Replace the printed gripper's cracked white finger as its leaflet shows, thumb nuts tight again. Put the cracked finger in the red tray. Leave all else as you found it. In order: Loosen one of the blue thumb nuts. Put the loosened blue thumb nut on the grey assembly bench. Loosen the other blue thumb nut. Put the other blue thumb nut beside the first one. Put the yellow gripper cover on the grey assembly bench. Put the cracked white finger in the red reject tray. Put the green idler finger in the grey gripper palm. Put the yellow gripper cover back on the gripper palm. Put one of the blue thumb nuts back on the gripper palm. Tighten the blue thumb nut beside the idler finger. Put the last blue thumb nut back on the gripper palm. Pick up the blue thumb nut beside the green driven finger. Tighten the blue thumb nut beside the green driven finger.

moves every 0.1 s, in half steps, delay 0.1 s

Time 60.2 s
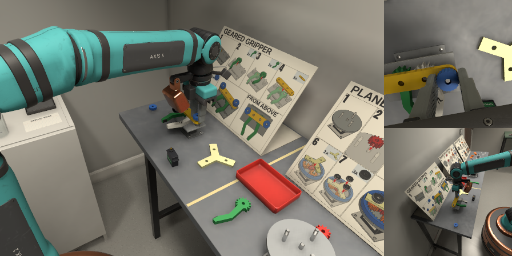C539 R509624420500600500558500418040

hold
R498498499500528500500
R500496500500568500500
R500496500500606500500
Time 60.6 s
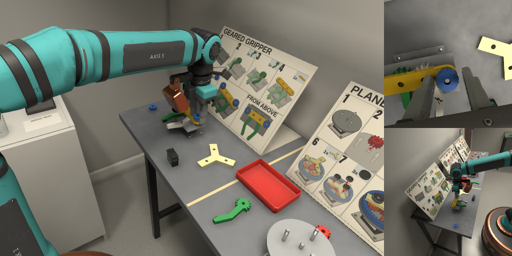C539 R509624420500600500547500412040

R500496500500630500500
R498498499500640500500
R498498499500644500500
R498498499501646498500
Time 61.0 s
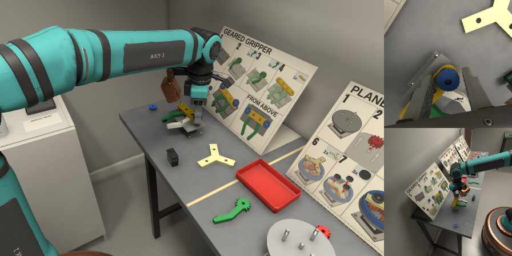C539 R510624420500600500484500401040

R499498497501646498500
R499498497500646500500
R499498497500646500500
R498498499500646500500
